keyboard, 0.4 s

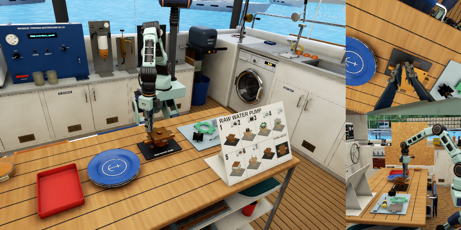R -90 629 952, 0 100 -1, 41 1 91, 13. Base. Camera 745, 2 50 87, 100 -5 0

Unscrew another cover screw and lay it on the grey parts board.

> f1 e51
